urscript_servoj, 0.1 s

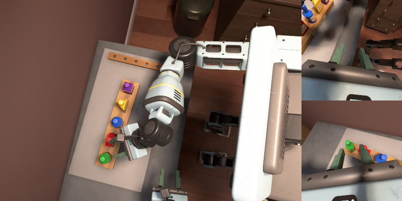R joints 109 3 -72 95 -143 80 56, 577 131 198, 65 37 -66, 49 -87 -1, 43. L joints 120 78 -83 136 -63 55 -34, 372 181 190, 5 -70 -71, -100 -8 1, 42. Torso joints 333. Base. Camera 453 90 1076, 4 -17 -98, -98 -19 -1
servoj([1.8974, 0.0474, -1.2561, 1.6586, -2.4909, 1.4039, 0.9762]) # right
rq_move(156) # right
servoj([2.0931, 1.3647, -1.4454, 2.3767, -1.0989, 0.9577, -0.5930]) # left
rq_move(157) # left
set_torso([0.333])
set_base([0.000, 0.000, 0.0000])

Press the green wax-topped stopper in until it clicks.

servoj([1.9007, 0.0720, -1.2451, 1.7373, -2.4796, 1.4569, 1.0030]) # right
servoj([2.0926, 1.3645, -1.4460, 2.3759, -1.0995, 0.9578, -0.5935]) # left
